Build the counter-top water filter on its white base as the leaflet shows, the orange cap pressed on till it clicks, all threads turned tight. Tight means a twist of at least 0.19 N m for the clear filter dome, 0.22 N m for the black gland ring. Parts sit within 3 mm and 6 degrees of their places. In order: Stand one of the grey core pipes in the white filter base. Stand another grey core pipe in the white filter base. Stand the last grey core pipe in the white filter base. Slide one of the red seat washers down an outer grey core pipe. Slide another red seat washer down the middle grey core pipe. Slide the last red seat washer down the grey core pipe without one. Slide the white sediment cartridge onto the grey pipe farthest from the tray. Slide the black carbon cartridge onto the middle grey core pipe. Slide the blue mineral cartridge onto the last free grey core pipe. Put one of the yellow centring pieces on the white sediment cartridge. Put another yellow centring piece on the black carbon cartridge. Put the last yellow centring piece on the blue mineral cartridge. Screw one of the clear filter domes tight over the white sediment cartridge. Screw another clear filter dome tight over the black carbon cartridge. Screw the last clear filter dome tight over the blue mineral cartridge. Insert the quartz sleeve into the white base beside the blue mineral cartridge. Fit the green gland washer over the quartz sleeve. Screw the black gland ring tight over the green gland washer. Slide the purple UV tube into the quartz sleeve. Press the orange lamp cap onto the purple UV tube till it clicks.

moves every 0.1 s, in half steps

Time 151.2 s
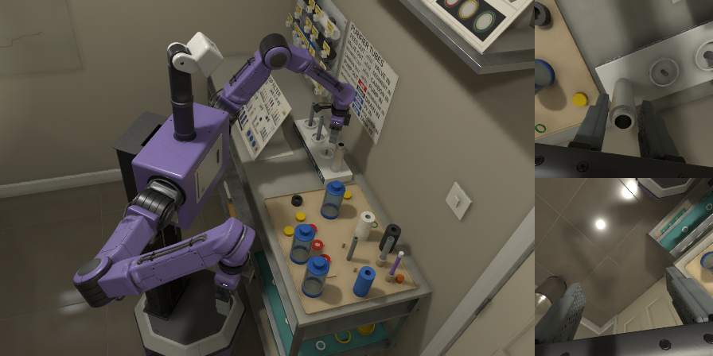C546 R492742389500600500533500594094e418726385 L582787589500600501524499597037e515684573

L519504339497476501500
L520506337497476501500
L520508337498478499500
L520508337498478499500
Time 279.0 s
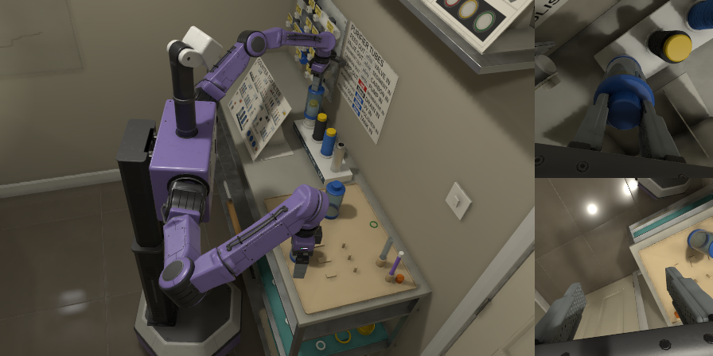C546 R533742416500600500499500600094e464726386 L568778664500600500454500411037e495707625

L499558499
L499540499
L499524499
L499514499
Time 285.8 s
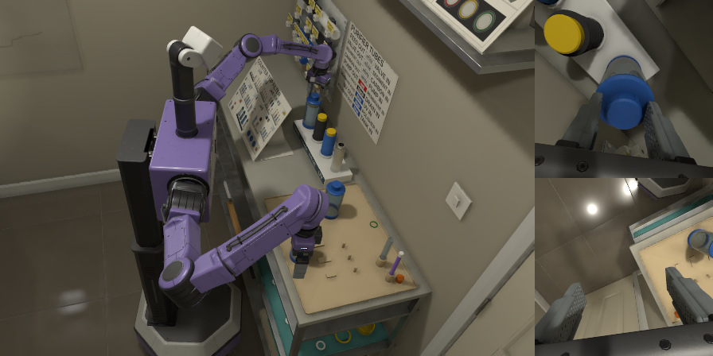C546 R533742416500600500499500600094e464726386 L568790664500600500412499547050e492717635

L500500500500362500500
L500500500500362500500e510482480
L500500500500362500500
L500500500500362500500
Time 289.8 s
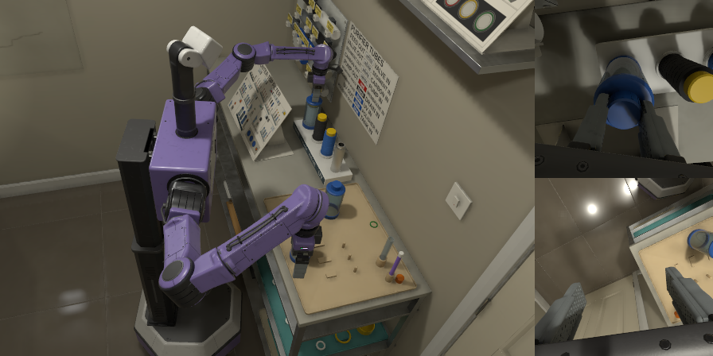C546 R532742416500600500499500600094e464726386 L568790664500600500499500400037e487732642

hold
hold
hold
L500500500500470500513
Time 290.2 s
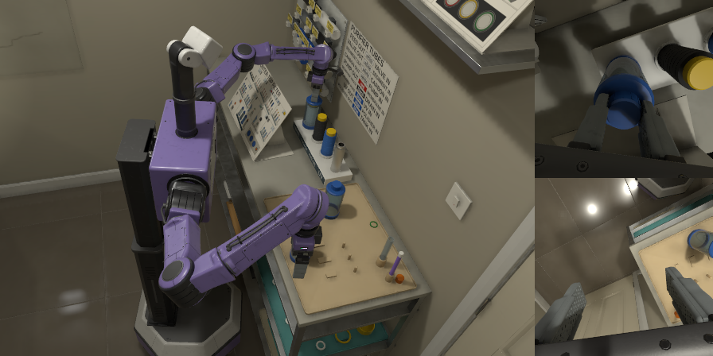C546 R532742416500600500499500600094e464726386 L568790664499600500480500402037e487732642

L500500500500436500500
L500500500500398500500e500498500
L500500500500378500500
L500500500500366500500
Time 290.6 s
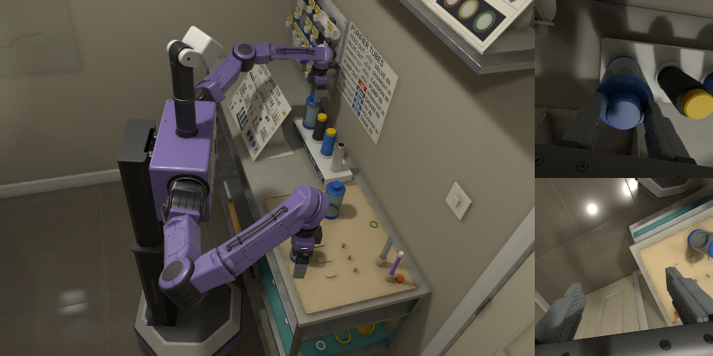C546 R533742416500600500499500600094e464726386 L568791664500600500533500406050e487731642

L500498500500362500500
L500498500500362500500
L500498500500362500500
L500500500500362500500e500490497
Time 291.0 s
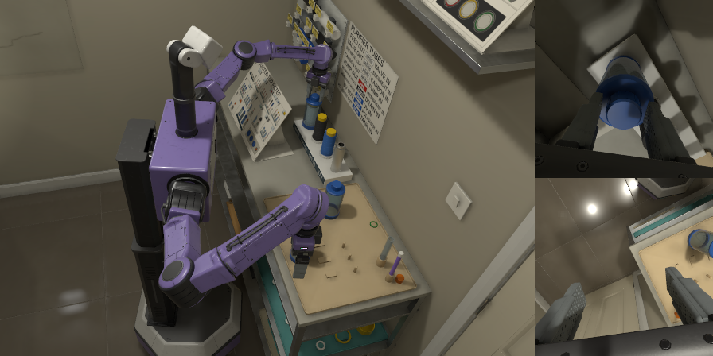C546 R532742416500600500499500600094e464726386 L568790664500600500594500465050e487728641

L500500500500362500500
L500500500500362500500
L500500500500362500500
L500500500499362501500
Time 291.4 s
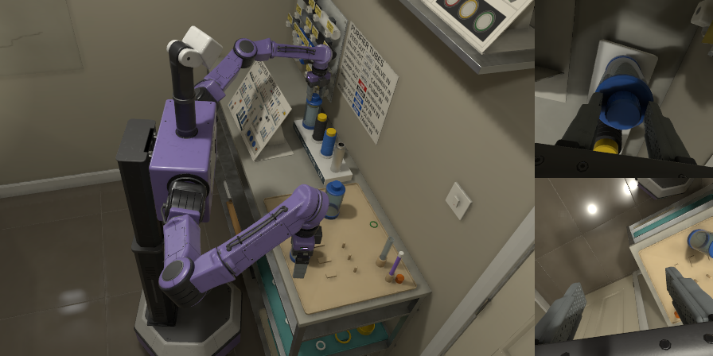C546 R532742416500600500499500600094e464726386 L568790665501600500592499539050e488726641

L500500500499362501500e505486491
L500498500500360500500
L500500500500360500500
L497500500500362500500
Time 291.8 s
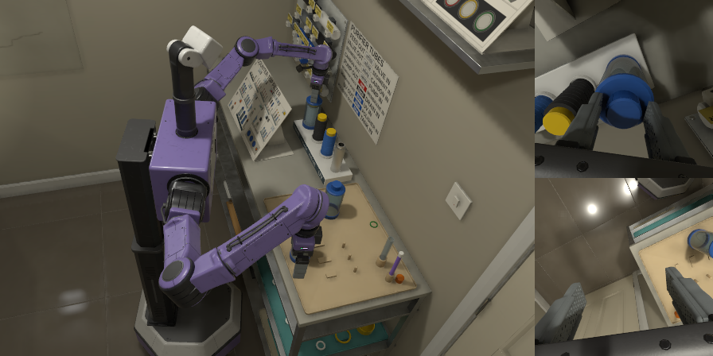C546 R533742416500600500499500600094e464726386 L568791665500600500517500598050e489723639

L499500499500362500500e508482488
L499498499500362500500
L500498500500362500500
L499500501500362500500
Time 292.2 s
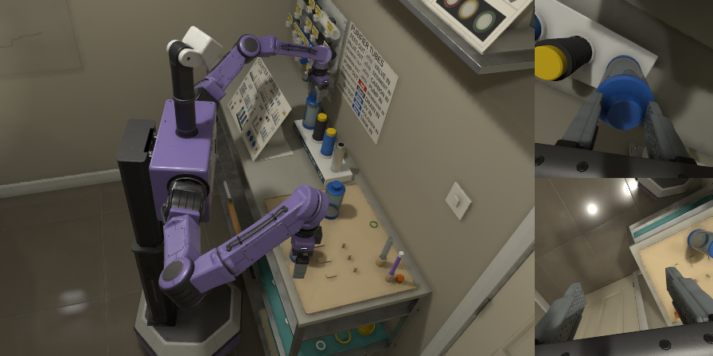C546 R532742416500600500499500600094e464726386 L568791664500600501436499577050e490719636

L500500500500362500500e512482484
L500498500499362499500
L500500500499362499500
L500500500500362500500
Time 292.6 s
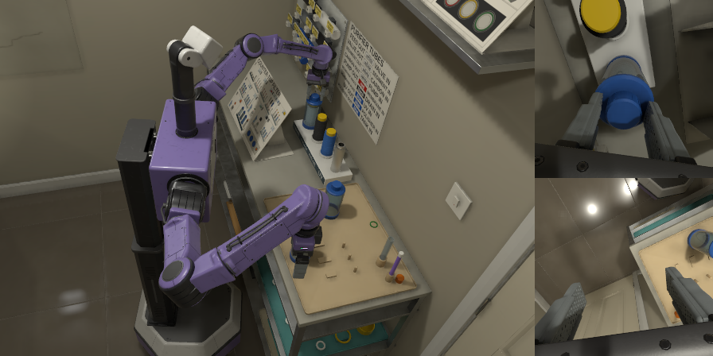C546 R532742416500600500499500600094e464726386 L568791664500600500400500500050e493715633

L500500500500362500500e517484478
L500498500500362500500
L500498500500364500500
L500498500500380500500
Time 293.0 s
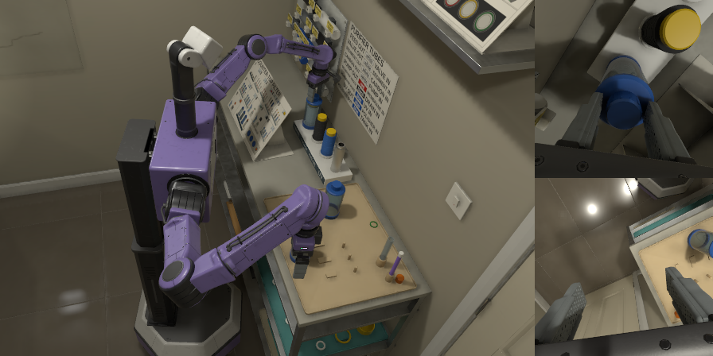C546 R533742416500600500499500600094e464726386 L568790664500600500436500423050e496712628

L500500500500402500500
L500500500500440500500
L500500500500476500460
L499500501500524500460e492504512
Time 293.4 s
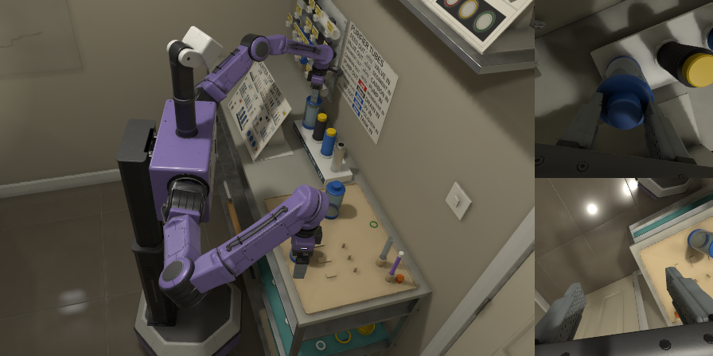C546 R533742416500600500499500600094e464726386 L568790664500600500476500403050e498710625

L500500500500564500460
L499500501500600500490
L499502501500622500490
L500502500500632500490e481518526
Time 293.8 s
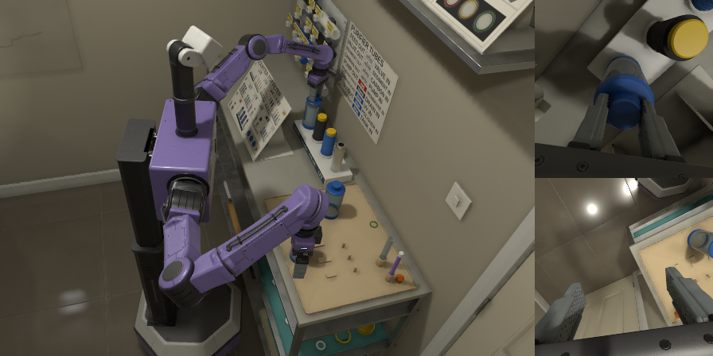C546 R532742416500600500499500600094e464726386 L568790664500600500438500421037e496712628

L500502500500636500500
L500500500500636500500
L500500500499638499500
L500500500499638501500e483524522
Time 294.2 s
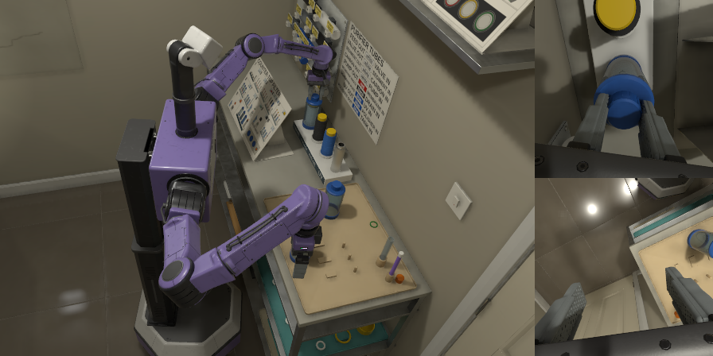C546 R532742416500600500499500600094e464726386 L568791664500600501400500507037e493715633

L500500500499638501500
L500500500499636501500
L500500500499636501500
L500500500500636500500e489524517
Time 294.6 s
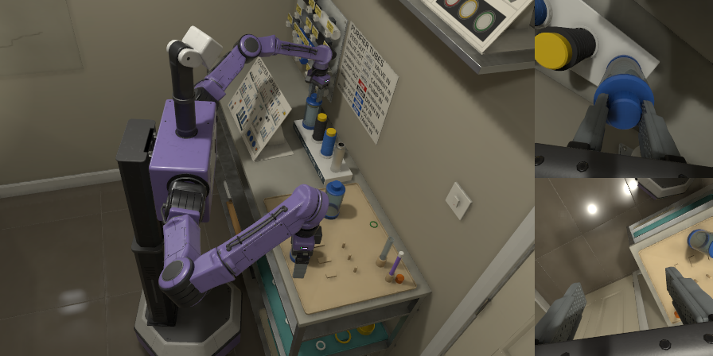C546 R532742416500600500499500600094e464726386 L568791664500600501441500580037e491719636

L500500500500636500500
L500500500500638500500
L500500500500638500500
L500500500500638500500
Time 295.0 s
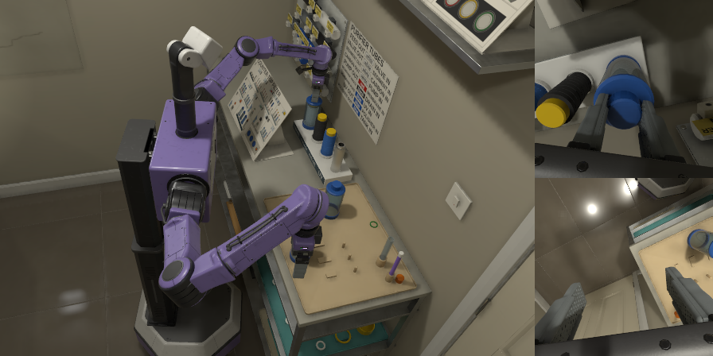C546 R532742416500600500499500600094e464726386 L568791664500600500523500597037e489723639

L500500500500636500500e495522512
L500500500500636500500
L500500500500636500500
L500500500500638500500
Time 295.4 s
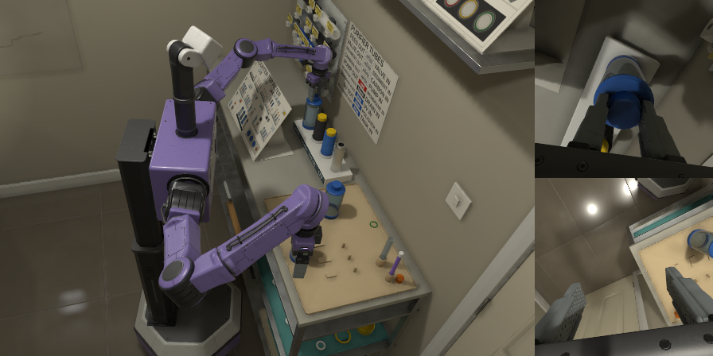C546 R532742416500600500499500600094e464726386 L568791664500600500589500546037e488726641

L500500500500638500500
L500500500500638500500
L500500500500636500500e497518506
L500500500500636500500
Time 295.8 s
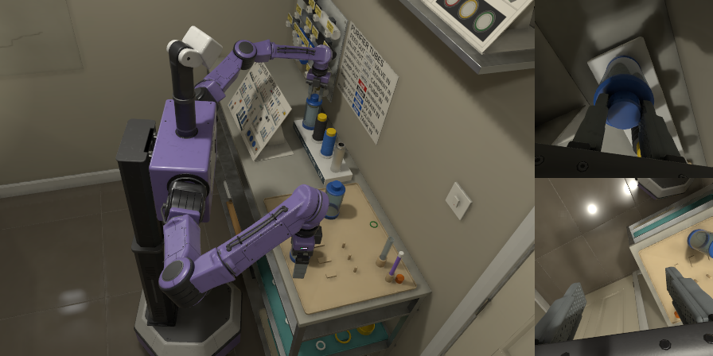C546 R532742416500600500499500600094e464726386 L568791664500600500596500471037e488729641

L500500500500634500500
L500500500500620500500
L500500500500598500500
L500500500500562500500
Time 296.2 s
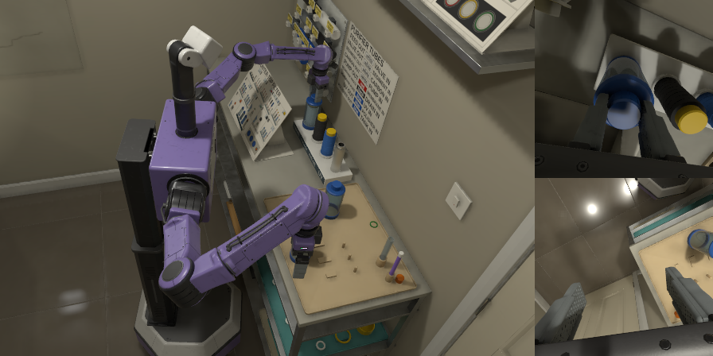C546 R532742416500600500499500600094e464726386 L568791664500600500540500408037e487731642

hold
hold
hold
L500500500500468500513
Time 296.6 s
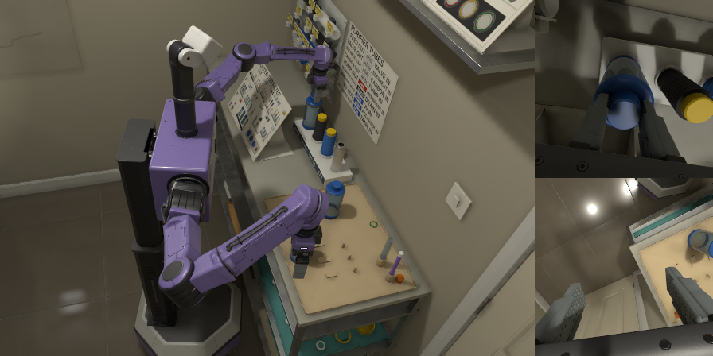C546 R532742416500600500499500600094e464726386 L568791664500600500528500404037e487731642

L500500500500438500500
L500500500500414500500e497500500
L500500500500410500500
L499500501500408500500
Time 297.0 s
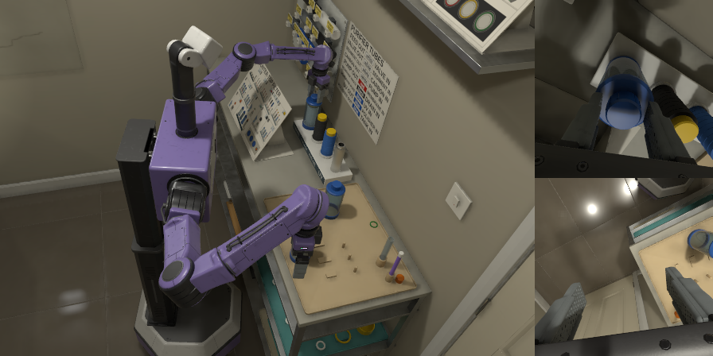C546 R532742416500600500499500600094e464726386 L568791664500600500567500426050e487731642

L500500500500408500500
L500498500500408500500
L499500499500414500500
L500498500500442500500
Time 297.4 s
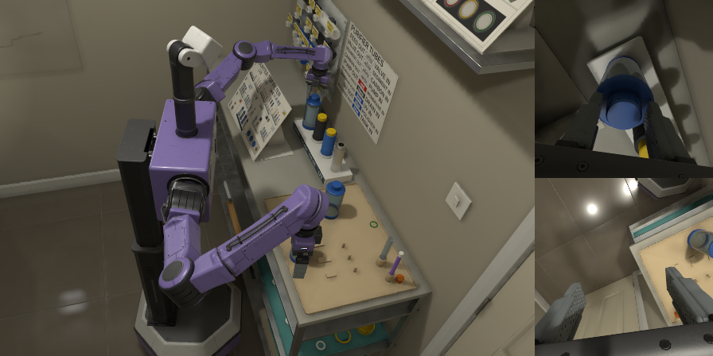C546 R532742416500600500499500600094e464726386 L568791664500600500597499475050e487729642

L500500500500476500460
L500498500500514500460
L500500500500542500460
L500500500500556500500
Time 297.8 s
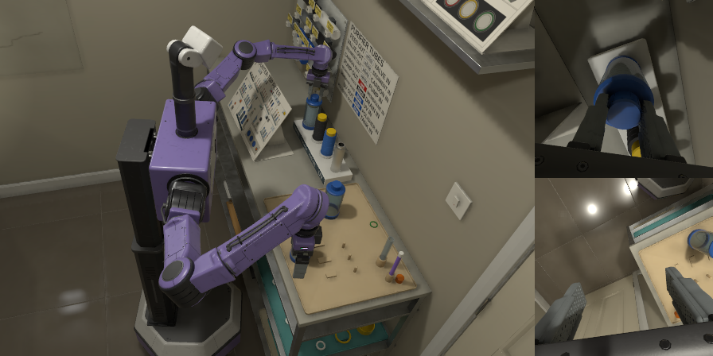C546 R533742416500600500499500600094e464726386 L568791664500600500597500475038e487729642

L500500500500560500500
L500500500500560500500
L500500500500560500500
L500500500500556500500
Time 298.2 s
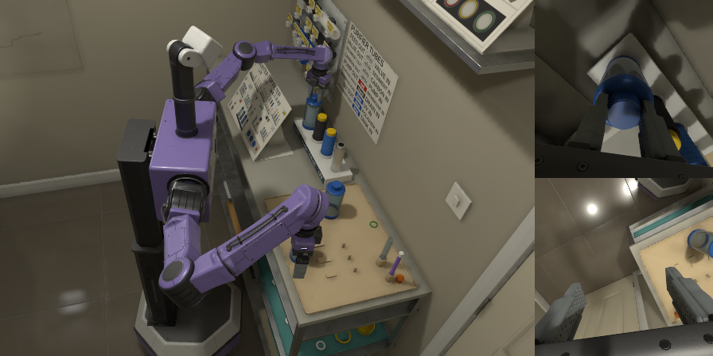C546 R532742416500600500499500600094e464726386 L568791664500600500581500441037e487729642

L500500500500552500500
L500500500500550500500
L500500500500546500500e497512503
L500500500500532500500
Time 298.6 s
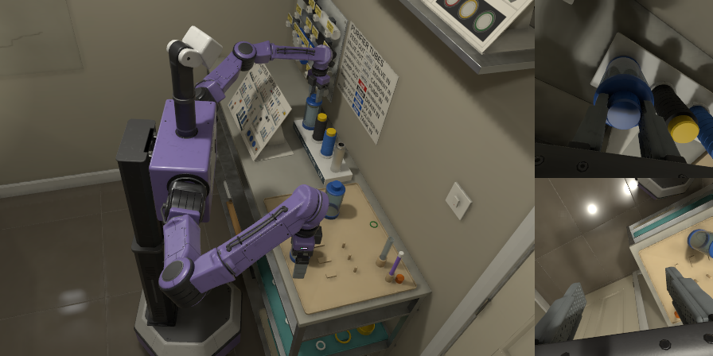C546 R532742416500600500499500600094e464726386 L568791664500600499559500419037e487730642

hold
hold
hold
L500500500500502500519
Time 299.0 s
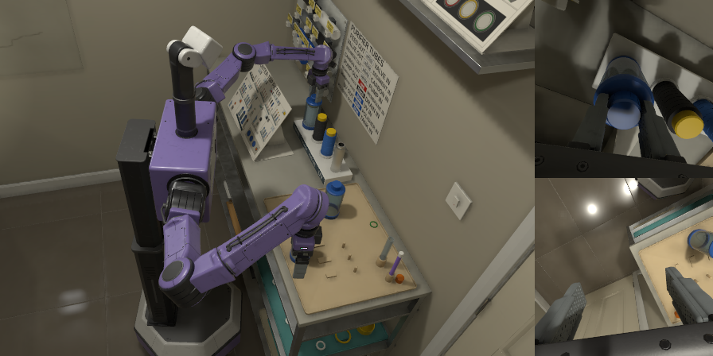C546 R532742416500600500499500600094e464726386 L568791664500600499554500416037e487731642

hold
hold
hold
L499496499
L499476499
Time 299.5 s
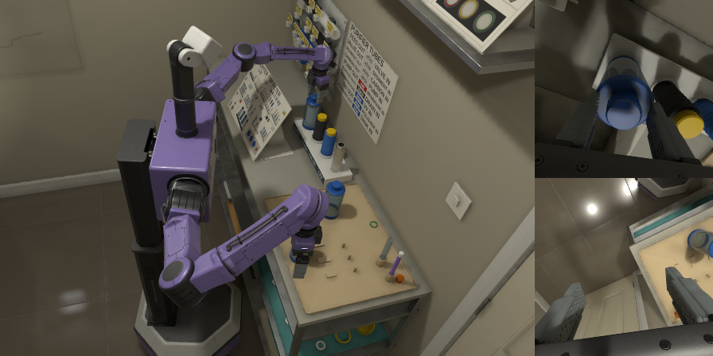C546 R533742416500600500499500600094e464726386 L568791664500600499553500415056e487731642

L500454497500498500500
L501442484500492500500
L504442463500484500500
L507460425500470500500
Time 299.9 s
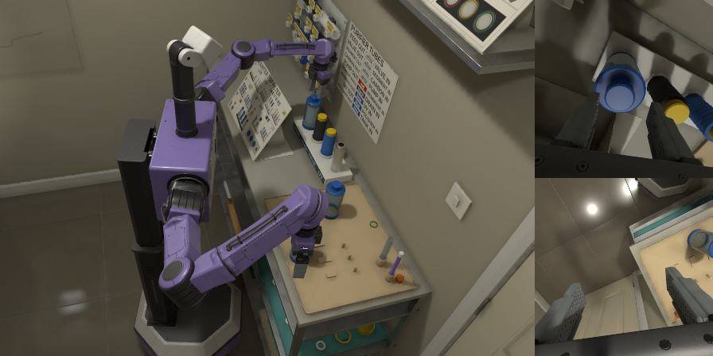C546 R532742416500600500499500600094e464726386 L568782662500600499557499418056e487728642

L512478392501456501500
L515496365501444501500
L516506352500438500500
L516512346499436501500e520474478
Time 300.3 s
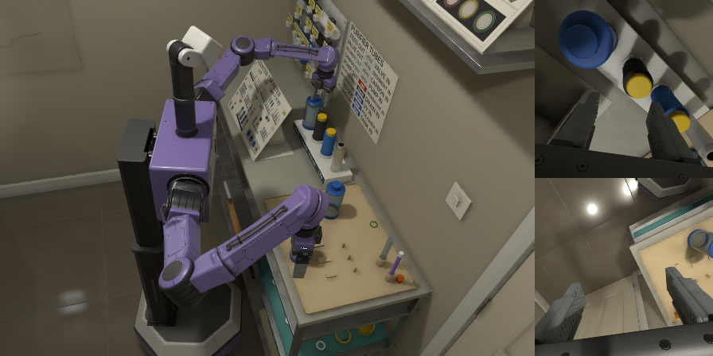C546 R532742416500600500499500600094e464726386 L571780640500600501580500440056e487723640

L514514345497436500500e533472470
L516514344497436500500e539468460
L516514344499436499500e546462450
L516514344500436500500e553462440
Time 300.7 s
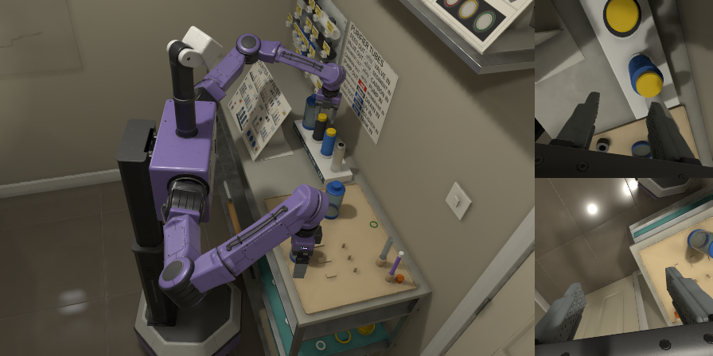C546 R532742416500600500499500600094e464726386 L574782612500600500597500476056e493717633

L516514344499436501500
L516516344497436500500
L517514345499436499500
L517514345499436499500e554474403
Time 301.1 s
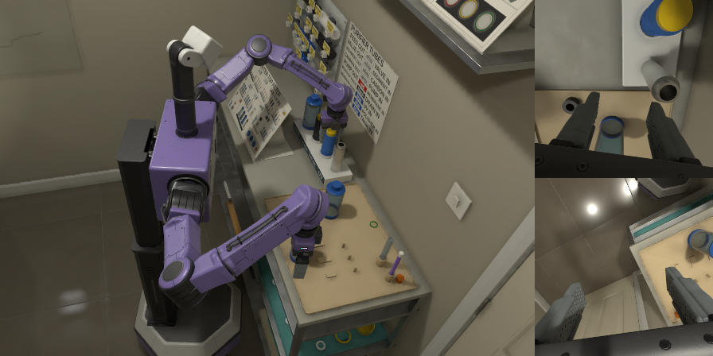C546 R533742416500600500499500600094e464726386 L577785584500600501599500516056e503710619

L517514345499436499500e553482394
L516514346497436500500e549490390
L518516351499438499500e543496385
L515518365499446499500
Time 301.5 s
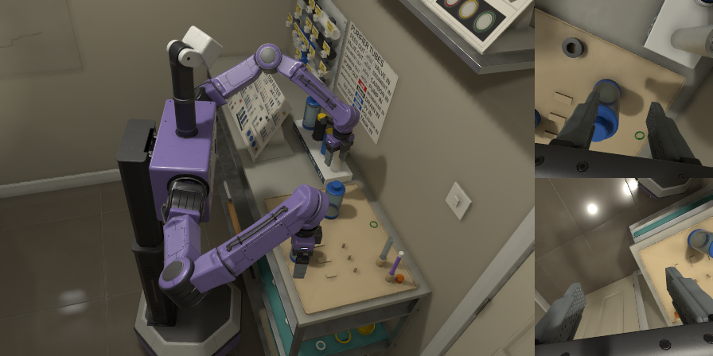C546 R533742416500600500499500600094e464726386 L580787556500600501584500554056e512707599

L512522386499454499500
L508526423499468499500
L505530456499482499500
L503522481497492500500
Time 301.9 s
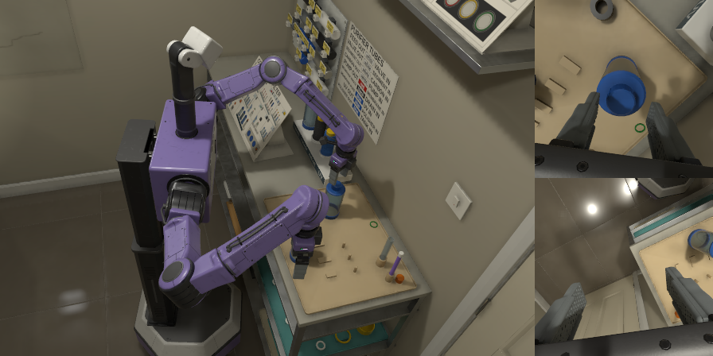C546 R532742416500600500499500600094e464726386 L581792540500600501570499572056e517709585

hold
hold
hold
hold
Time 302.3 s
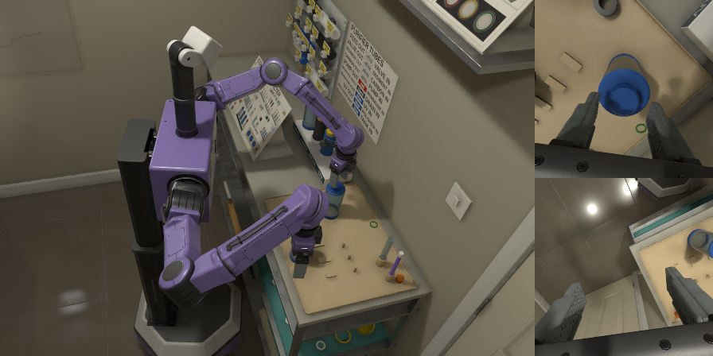C546 R533742416500600500499500600094e464726386 L582793539500600500569500573056e517710585

L500516500
L500532500
L499540501
L500534500
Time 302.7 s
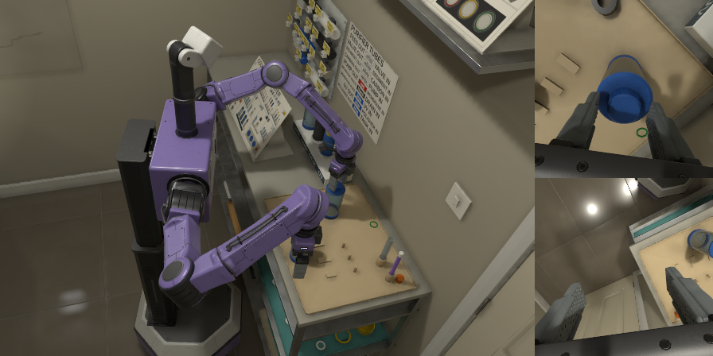C546 R533742416500600500499500600094e464726386 L582799539500600500569500573056e518712584

L500522500
hold
hold
L499498501501500499460
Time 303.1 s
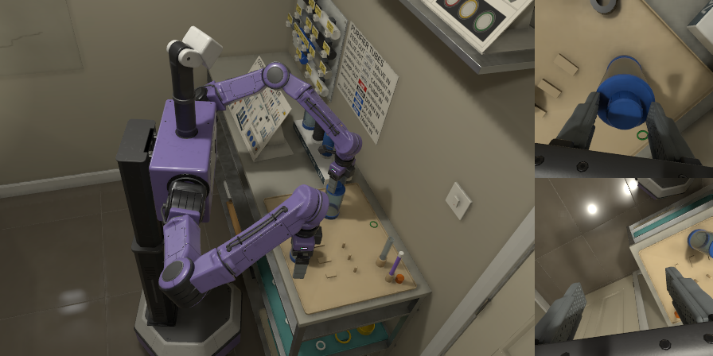C546 R532742416500600500499500600094e464726386 L582801539500600500569500572056e519713584

L499498501500500500460
L500500500500500500460
L500500500500500500490
L500500500500500500490
L500500500500500500490
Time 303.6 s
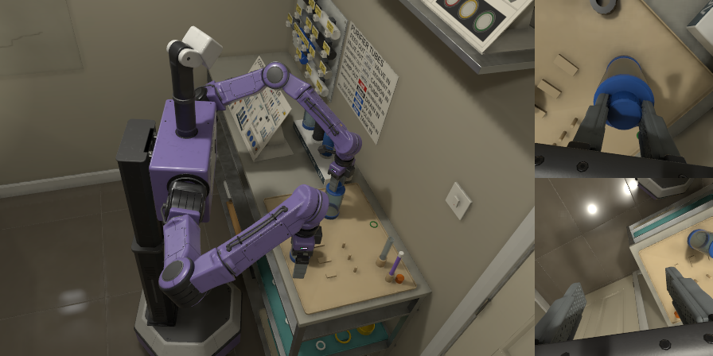C546 R532742416500600500499500600094e464726386 L581800539500600500569500572037e518713584

hold
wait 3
L499482507500494500500
L495464517500486500500
L489448539500468500500e474460531
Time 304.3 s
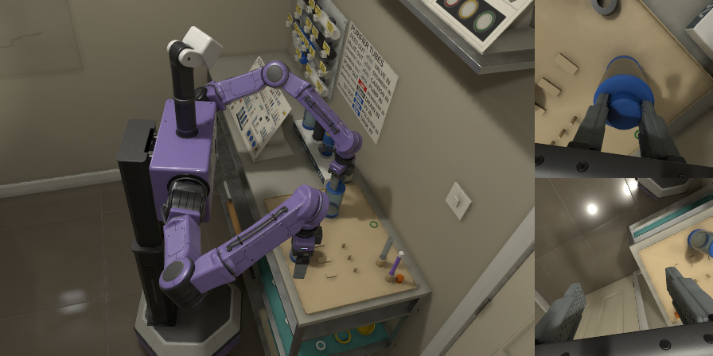C546 R533742416500600500499500600094e464726386 L581798540500600500566500575037e518711585

L479442559500450500500e466450543
L474436579500432500500e455442549
L472430593500420500500
L473430600500414500500
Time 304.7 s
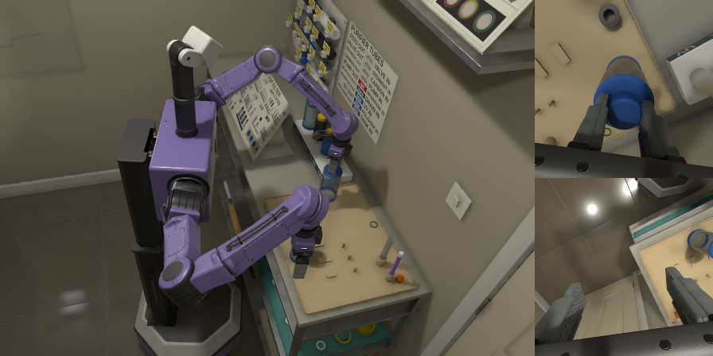C546 R533742416500600500499500600094e464726386 L577787553500600500534500594037e510701593

L476428603501412501500
L479428603501410501500
L482428603501410501500e443458529
L483430604500410500500
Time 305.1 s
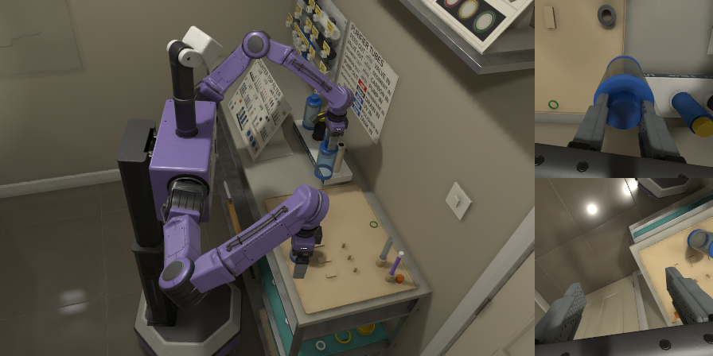C546 R533742416500600500499500600094e464726386 L573774572500600500478500598037e499691599

L488430605500410500500
L490430605500410500500
L493430605501410501500
L497436603500410500500
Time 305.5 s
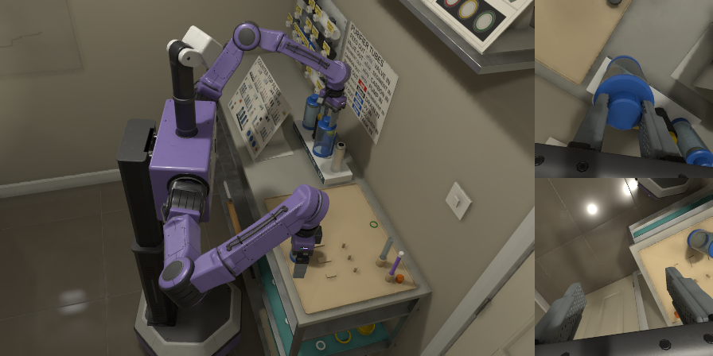C546 R532742416500600500499500600094e464726386 L571762591500600500429500571037e491686601

L499444605500410500500e485492502
L502456605500410500500e495500506
L505464605501412501500e506506505
L509476606501412501500
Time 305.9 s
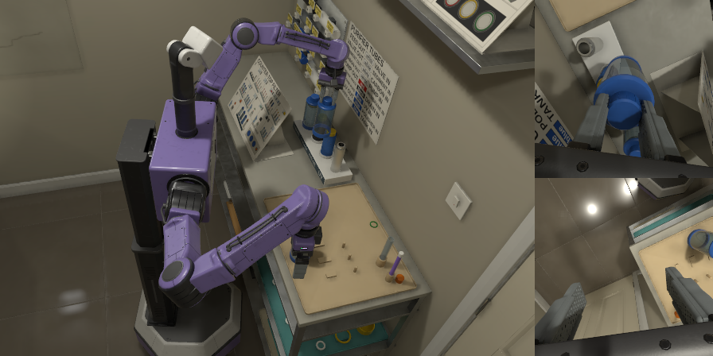C546 R532742416500600500499500600094e464726386 L571753609500600499402500521037e489685602

L512484606501412501500
L513492604501412499500
L514498600501416499500
L515504587501426499500
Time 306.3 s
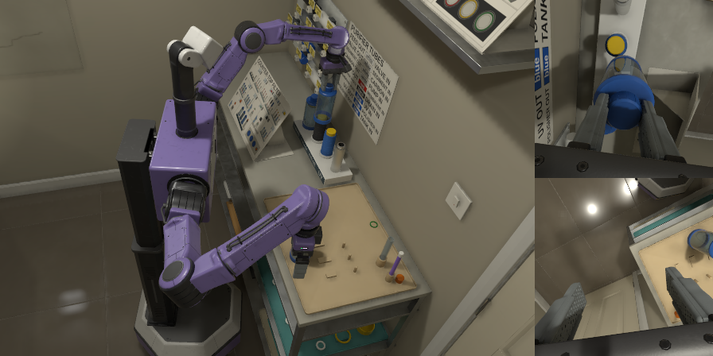C546 R533742416500600500499500600094e464726386 L574751628500600499406500466037e494689604

L513508574500438500500
L511518553500456500500
L506524532501474501500
L502520513503488500500
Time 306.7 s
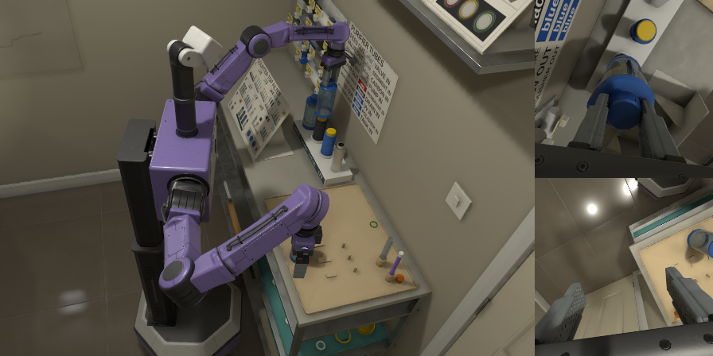C546 R533742417500600500499500600094e464726386 L576754639500600499421499439037e499694606

hold
hold
hold
L500498500
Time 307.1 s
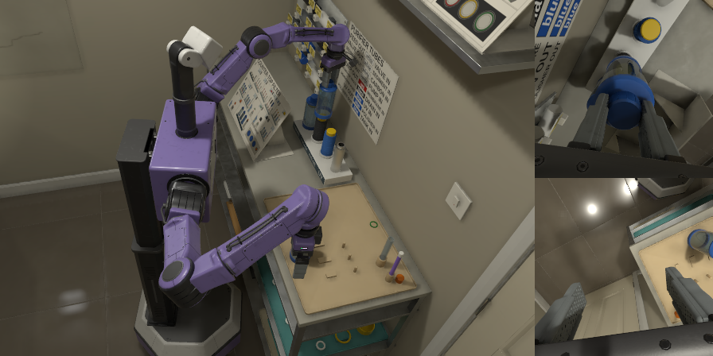C546 R532742416500600500499500600094e464726386 L576755640500600500422500437037e499694606

hold
L500502500
L500518500
L500536500
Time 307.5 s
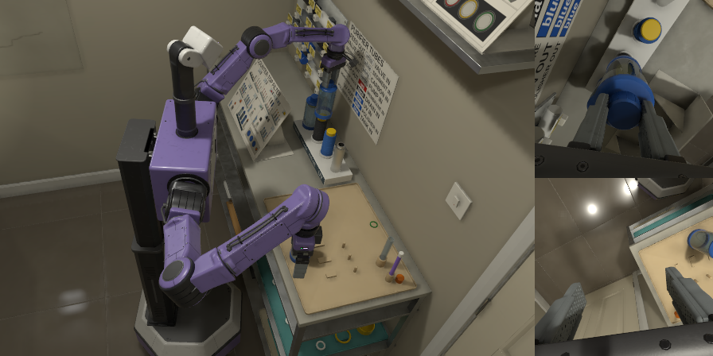C546 R533742416500600500499500600094e464726386 L576755640500600500422500437037e499695606

L499560501
L499576501
L499590501e509516511
L500594500
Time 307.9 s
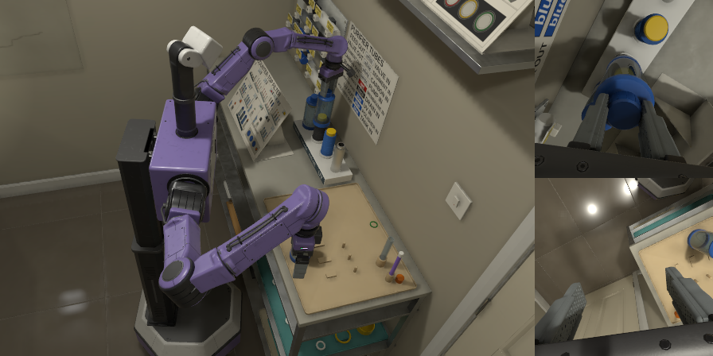C546 R533742416500600500499500600094e464726386 L576769640500600500422500437037e501696607

L499590499
L499578499
L499558499
L499540499
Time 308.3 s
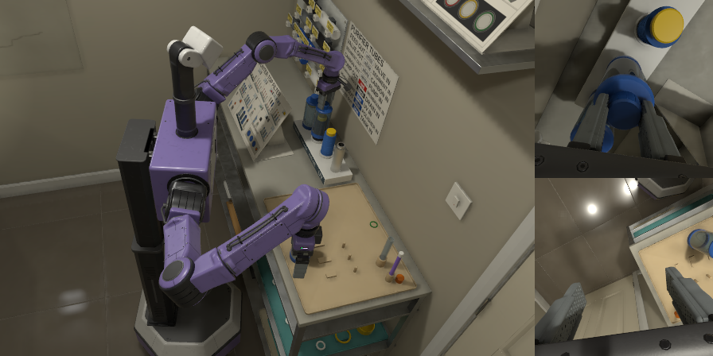C546 R533742416500600500499500600094e464726386 L576784640500600500422500437037e504700608

L500524500
L500514500
L500508500
L499506499
